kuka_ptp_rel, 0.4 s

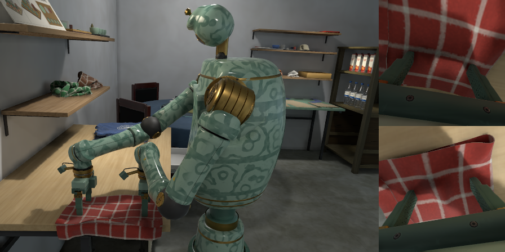R joints 52 -5 -53 47 65 -101 -108, 517 -16 814, 1 0 -100, -1 -100 0, 90. L joints 28 6 -68 100 69 -128 117, 286 -21 814, 1 0 -100, 1 -100 0, 89. Torso joints 391. Base. Camera 179 956 1397, -4 -96 -26, -100 3 5

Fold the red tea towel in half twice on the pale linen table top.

R: PTP_REL {A1 2.31, A2 -5.14, A3 -0.74, A4 -7.73, A5 -1.64, A6 3.67, A7 -1.50}
R: GRIP(89.7)
L: PTP_REL {A1 -0.77, A2 4.31, A3 1.15, A4 3.83, A5 0.92, A6 0.09, A7 -0.99}
L: GRIP(89.6)
